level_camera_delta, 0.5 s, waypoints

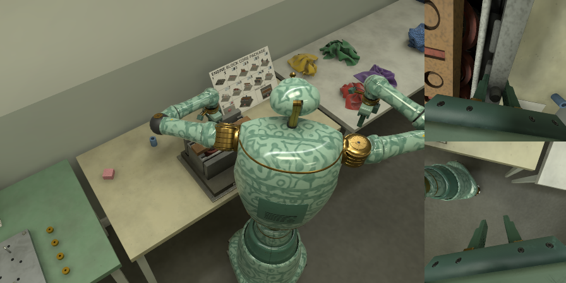R 624 1113 1057, 1 100 1, 52 -1 85, 36. L -48 1273 1198, 1 100 0, -57 1 82, 28. Base. Camera 2221, -3 76 65, 100 4 0

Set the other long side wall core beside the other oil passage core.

R501500499500500500500 L500510499500500500488 B500500500
